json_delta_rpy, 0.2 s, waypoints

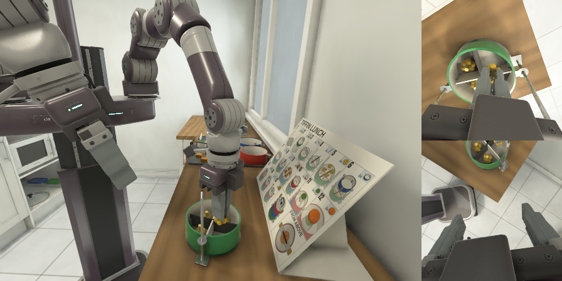R 484 -6 1120, -2 36 -93, 100 4 0, 94. L 523 194 962, 0 0 -100, 16 -99 0, 10. Base. Camera 797 -52 1250, -75 58 -30, 61 79 1

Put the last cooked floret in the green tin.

{"right": {"position": {"x": 0.0, "y": 0.2, "z": 0.1}, "rotation": {"roll": 0.0, "pitch": 0.1, "yaw": 0.0}}, "left": {"position": {"x": 1.0, "y": -0.2, "z": -19.7}, "rotation": {"roll": 0.0, "pitch": 0.0, "yaw": -2.3}, "grip": 0.08}, "base": {"forward": 0.1, "left": -0.1, "turn_left": 0.0}}
